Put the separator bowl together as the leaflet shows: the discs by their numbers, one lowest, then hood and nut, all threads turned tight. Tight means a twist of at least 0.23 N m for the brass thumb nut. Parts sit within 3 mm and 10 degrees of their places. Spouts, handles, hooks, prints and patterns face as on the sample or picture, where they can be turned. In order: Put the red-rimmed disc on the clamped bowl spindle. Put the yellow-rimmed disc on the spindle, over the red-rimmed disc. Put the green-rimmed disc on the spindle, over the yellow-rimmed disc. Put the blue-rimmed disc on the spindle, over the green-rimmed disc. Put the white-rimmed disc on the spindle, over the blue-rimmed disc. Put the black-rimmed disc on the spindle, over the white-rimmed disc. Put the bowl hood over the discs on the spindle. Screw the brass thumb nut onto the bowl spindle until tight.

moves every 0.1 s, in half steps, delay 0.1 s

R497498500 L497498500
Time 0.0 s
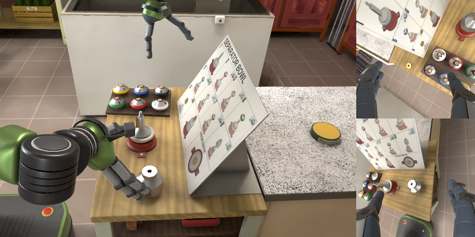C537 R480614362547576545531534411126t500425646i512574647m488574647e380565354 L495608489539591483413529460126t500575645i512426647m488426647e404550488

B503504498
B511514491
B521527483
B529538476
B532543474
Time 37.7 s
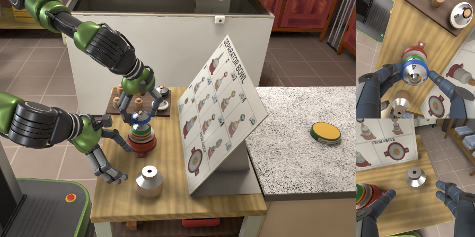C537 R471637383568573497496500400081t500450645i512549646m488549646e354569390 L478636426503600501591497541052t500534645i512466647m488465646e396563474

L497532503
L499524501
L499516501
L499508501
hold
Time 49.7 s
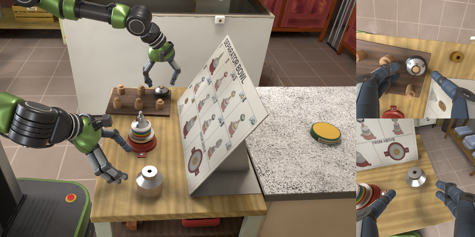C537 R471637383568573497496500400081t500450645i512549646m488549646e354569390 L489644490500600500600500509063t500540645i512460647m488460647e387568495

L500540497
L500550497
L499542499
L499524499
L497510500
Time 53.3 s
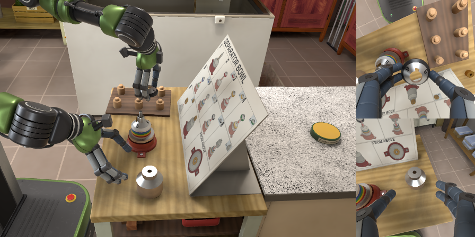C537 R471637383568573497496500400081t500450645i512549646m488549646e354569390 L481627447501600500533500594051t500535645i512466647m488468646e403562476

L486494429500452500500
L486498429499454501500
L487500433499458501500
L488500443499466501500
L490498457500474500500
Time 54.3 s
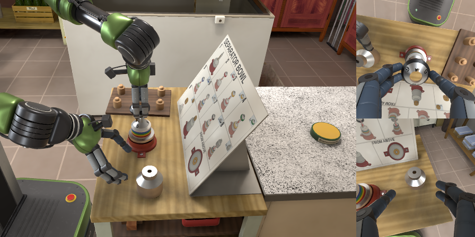C537 R471637383568573497496500400081t500450645i512549646m488549646e354569390 L478626426500600501487499599051t500535645i512466647m488468646e414551461

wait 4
L497498503
hold
hold
R513516502 L500520503500496506500
R531534501 L501540504500494511500
R551556499 L501554504500494511500
R564568498 L501554504501496507500
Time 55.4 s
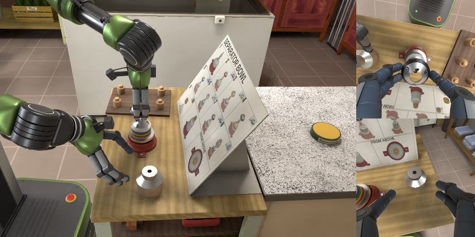C537 R473640383568573497496500400081t500450645i512549646m488549646e356570389 L478629426498600500485499599051t500535645i512466647m488468646e417549460

R559566500 L499548501500498503500
R547552501 L499538501
R530534500 L496528501
R518520502 L496516504e547430465
R508510503 L494506505e535444473
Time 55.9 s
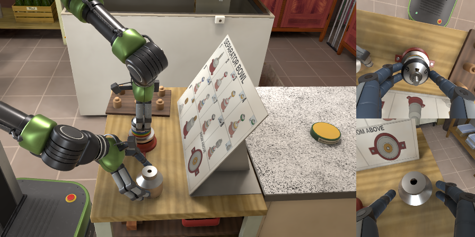C537 R485652382568573497496500400081t500450645i512549646m488549646e372570385 L478639426494600501484498599051t500535645i512466647m488468646e426538454

L496500504e522466485
Le507490496
R499498501
hold
hold
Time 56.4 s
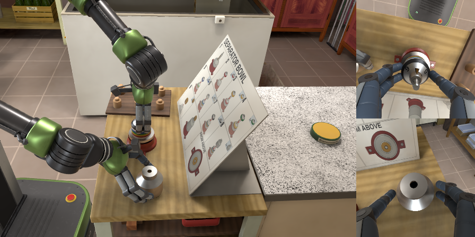C537 R486654382568573497496500400081t500450645i512549646m488549646e374570384 L478640426494600500483499599051t500535645i512466647m488468646e430531450

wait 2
Rt500505500i500495500m500495500 Lt500491499i500509499m500509499
Rt500506500 L496496504t500497500i500503500m500503500e494510505
Ri500495500m500495500 Lt500501500i500499500m500499500e490518509
Rt500505500i500495500m500495500 L496494504t500502500i500498500m500498500e481532515
Rt500505500i500495500m500495500 L497478503t500503500i500497500m500497500e463558528
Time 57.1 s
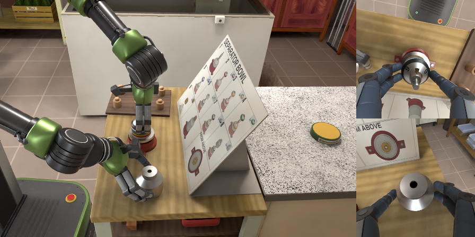C537 R486654382568573497496500400071t500456645i512544646m488544646e375569384 L478640426494600500484499599054t500537645i512465647m488467647e429532451

Rt500505500i500495500m500495500 L497460503t500504500i500496500m500496500e452572539
Rt500500501i500495500m500495500 L497440511t500504500i500496500m500494500e443578547
Rt500502500i500498500m500498500 L493424531t500502500
Rt500510499i500493500m500494500 L491424558500500497500t500501500m500497500
Rt500518497i500489499m500489499 L486444591500500489500
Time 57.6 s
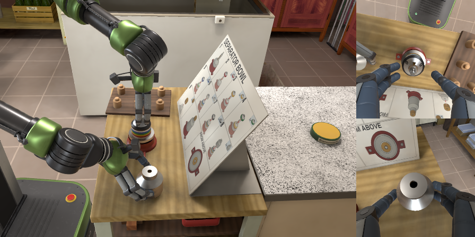C537 R486654382568573497496500400066t500457646i512540647m488540647e375569384 L478630429494600500484499599063t500541645i512460647m488461647e419547459

R499494501t500520496i500486498m500487498 L481470615501500477500
R499488501t500518497m500486498 L478486629501500469500
R499474501t500519497i500484498m500485498 L479488634503500462500
R497454503500498500500 L479486634502500458500
R497432511500496500500 L479484634503500456500
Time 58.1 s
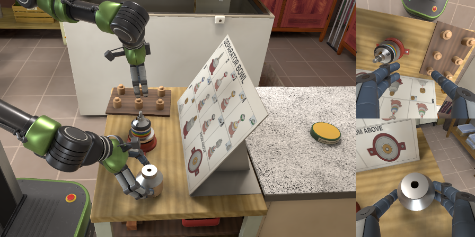C537 R486652382568573497496500400062t500460645i512540647m488540647e374570384 L475624453513599501484501599064t500541645i512460647m488460647e399563478

R492412529500492500500 L479484631502500455500
R487400550500488500500 L479484631503500456500
R483400570500484500500 L479484631503500456500
R480406581500482500500 L479484628502500458500
R478414588500482500500 L481486618502500460500
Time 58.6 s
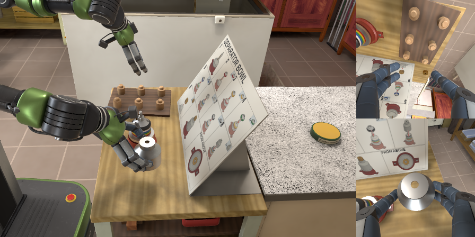C537 R484633391568574503504500400062t500460645i512540647m488540647e365570386 L472621481544590501485506599064t500541645i512460647m488460647e373570495

R476424595500482500500 L483486603503500468500
R474438602500482500500 L488490582502498476500
R476456607500484500500 L491492558501498483500
R474478605501484499500 L494496532
R476494595501488499500 L497498514500500494500
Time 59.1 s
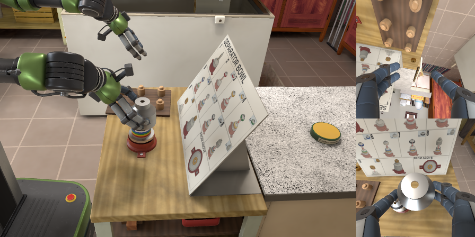C537 R479620412566574510516499401062t500460645i512540647m488540647e359570387 L470618500560580502486508599064t500541645i512460647m488460647e355569500

R478500577501490499500
R485500555501492499500
R492500529
hold
R497498503
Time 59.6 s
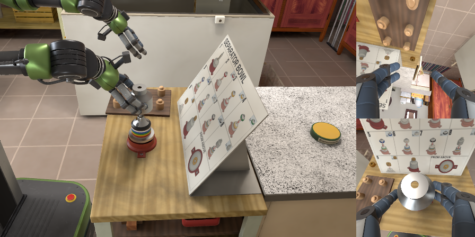C537 R476620426566573515522500403062t500460645i512540647m488540647e358570385 L470618501562579502486508599064t500541645i512460647m488460647e353568500

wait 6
L499500499
hold
hold
hold
R499522499499500501500 L497498500483478499500
R497548500 L497498500466456499500
R497576500 L499498499443428498500
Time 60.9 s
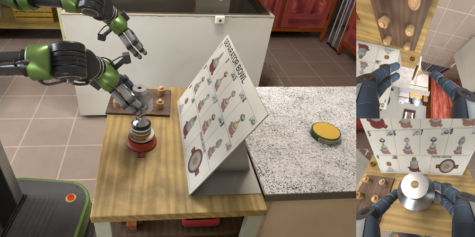C537 R476622426566574515523500403062t500460645i512540647m488540647e359570386 L470618500562579502481513597064t500541645i512460647m488460647e354569500

R497588500 L499498499431410499500
R497578500 L499498499422400498500
R497560500 L499498499419398498500
R497538500 L497498500418398497500
R496528498 L499498501418398497500
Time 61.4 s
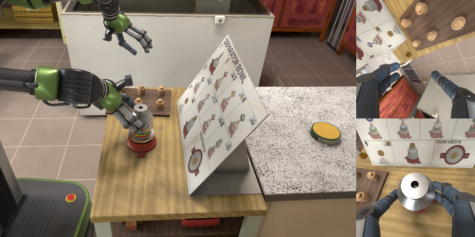C537 R476638426566574515523500403062t500460645i512540647m488540647e362570386 L470618500562579503430554547064t500541645i512460647m488460647e361570498

R496522498 L496498501418396497500
R497520500 L497498500419396498500
R497516500 L497498500418396497500
R499510501 L499498499419400498500
R500504500 L497500500429412497500
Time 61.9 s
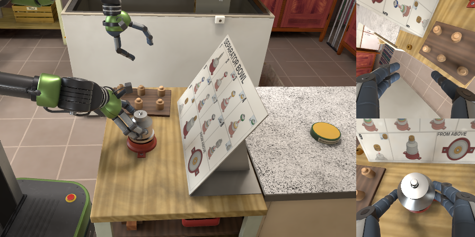C537 R476643426566574515523499403062t500460645i512540647m488540647e364570386 L470618500562579503431556453064t500541645i512460647m488460647e362570496

L497498500443430498500
L497498500465458497500
R496498498
hold
hold
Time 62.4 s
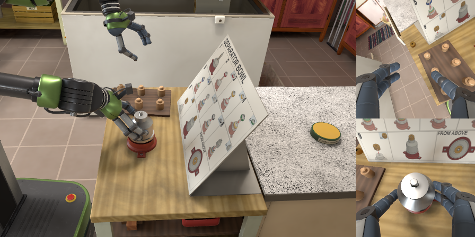C537 R476643426566574515523500403062t500460645i512540647m488540647e364570387 L470618500561579502458535416064t500541645i512460647m488460647e359569494

L497500500500500500500
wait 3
L499498499
Re497506500 L499496499e501506501
Re494516500 Le501516501
Re492524500 Le501526501
Re490528498 L497500500e503528500
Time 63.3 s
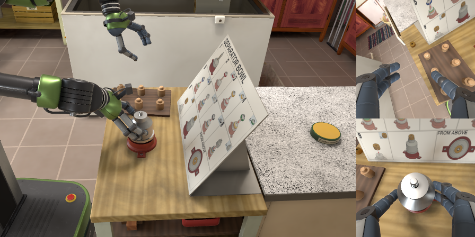C537 R476643426566574515523500403062t500460645i512540647m488540647e364571386 L470618500561579502458535416064t500541645i512460647m488460647e359570494

Le503524500
hold
hold
hold
hold
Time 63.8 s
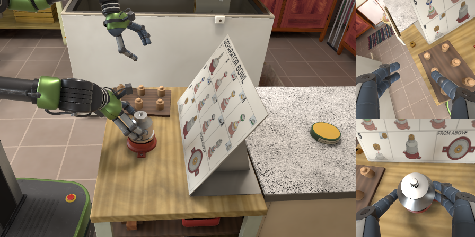C537 R476643426566574515523500403062t500460645i512540647m488540647e362575386 L470618500561579502458535416064t500541645i512460647m488460647e359574494

R499500501t500513499i500489499m500489499 L508502500494492503500t500496500i500505500m500504500
Rt500504500i500497500m500497500 L518506499490484507500i500503500m500503500
Rt500499500i500501500m500501500 L533510500483474511500t500497500i500503500m500503500
R496496498t500498500i500502500m500502500 L540512499477468513500t500495500i500504500m500504500
R485478495t500497500i500503500m500503500 L544512500475464515500t500488498i500509499m500509499
R471454492t500495500i500504500m500505500 L543512499475462515500t500496500i500503500m500503500
